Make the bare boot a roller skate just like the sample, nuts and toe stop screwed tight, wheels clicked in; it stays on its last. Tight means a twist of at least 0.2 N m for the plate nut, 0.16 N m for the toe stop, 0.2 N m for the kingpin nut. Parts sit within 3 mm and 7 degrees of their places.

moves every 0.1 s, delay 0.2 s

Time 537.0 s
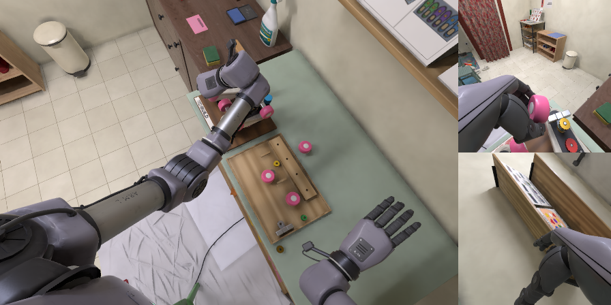C569 R594644262582544536518420557096t515488623i526605624m505606625r484606622l460602603e516648155 L488663379508585551597483514030t515478624i523428625m505437624r488457556l472460550e476633286 E533569

L500526498
L501530499500499500500
L501527499
L500519500
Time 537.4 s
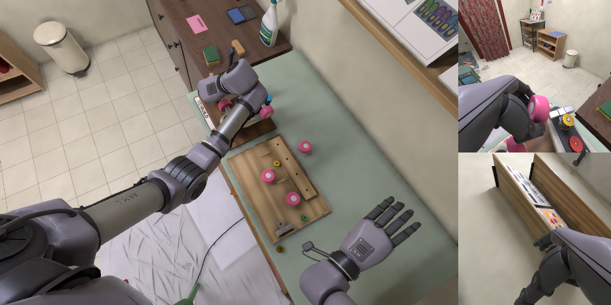C569 R594644262582544536518420557096t515488623i526605624m505606625r484606622l460602603e516648155 L488673378507586551597483515030t515478624i523428625m505437624r488457556l472460550e475634285 E533569

L499512502
L499506504t502482496i499516495m500502500
L499501505
L499500506
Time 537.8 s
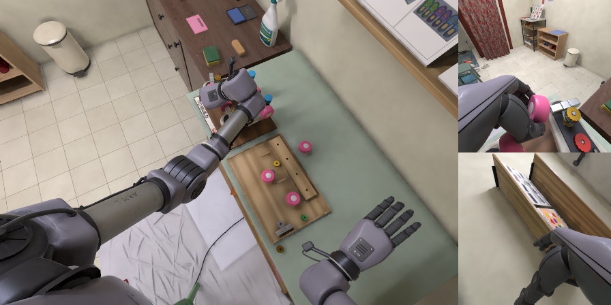C569 R594644262582544536518420557096t515488623i526605624m505606625r484606622l460602603e516648155 L488679379507585551597483515030t515478624i523428625m505437625r488457556l472460550e475634286 E533569

L499500507
L499501506
L500501503
hold
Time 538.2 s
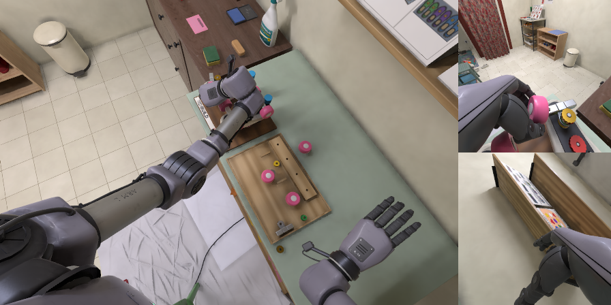C569 R594644262582544536518420557096t515488623i526605624m505606625r484606622l460602603e516648155 L488680382507585551597483515030t514478624i523428625m505438625r488457556l472460550e475632288 E533569

Lt504481496i499515497
L500500500
L500499500
L500493500
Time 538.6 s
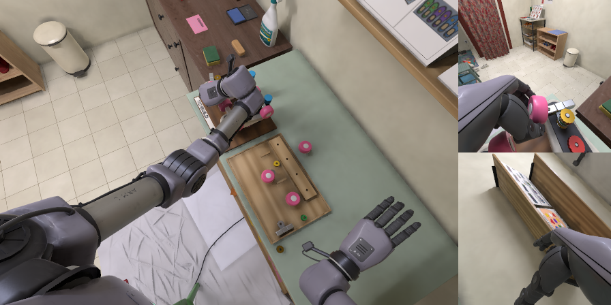C569 R594644262582544536518420557096t515488623i526605624m505606625r484606622l460602603e516648155 L488680382507585551597483515030t514477624i523428625m505437625r488457556l472460550e475632288 E533569

L499487500501502500500
L497486498502508500500
L494490493502515500500
L491494490503521501500
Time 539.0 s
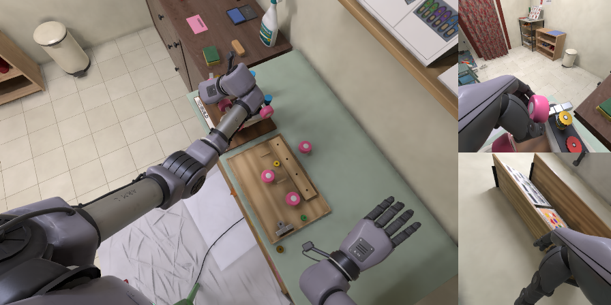C569 R595644262582544536518420557096t515488623i526605624m505606625r484606622l460602603e516648155 L487675382510585552598482510030t515477624i523427625m505437625r488457556l472460550e474634286 E533569

L490497490505525501500
L489498490505526501500
L489498490505527501500
L489498490505527501500
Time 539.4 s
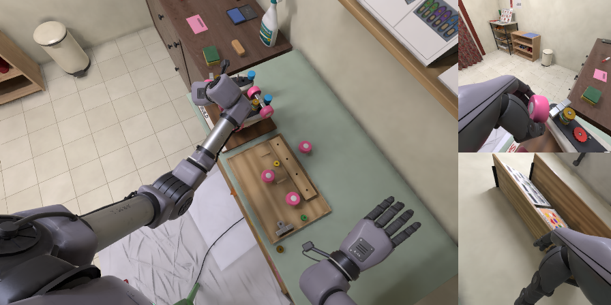C569 R594644262582544536518420557096t515488623i526605624m505606625r484606622l460602603e516648155 L484673377527582550595484474030t515477624i523427625m505437625r488457556l472460550e463645273 E533569

L489498490505526500500
L489498490505527500500
L489498491505527500500
L489498491505527499500t504483496i499517496
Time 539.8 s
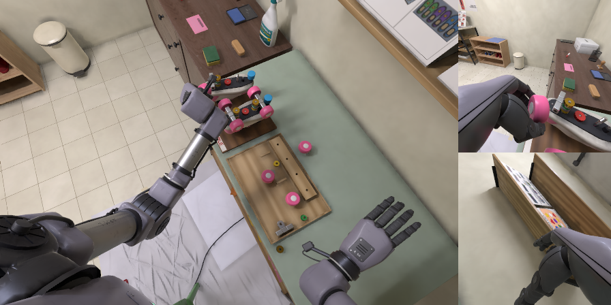C569 R594644262582544537518420557096t515488623i526605624m505606625r484606622l460602603e516648155 L480672372545579541577488437030t515477624i523427625m505437625r488457556l472460550e446651264 E533569

L490498491504526499500
L490498491504527498500
L490498491504527497500
L489498491503527497500
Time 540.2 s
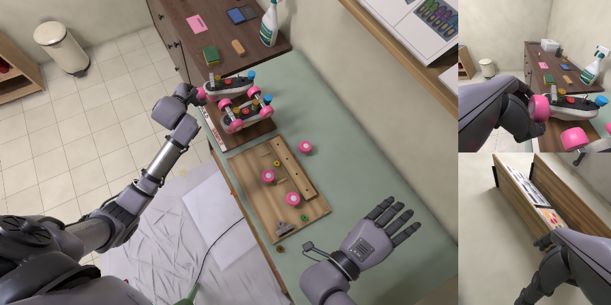C569 R595644262582544537518420557096t515488623i526605624m505606625r484606622l460602603e516648155 L476671368560576525545493411030t515477624i523428625m505438625r488457556l472460550e424651261 E533569

L489498492502527496500
L489498493502527496500
L489499493501527496500
L489499493500527495500
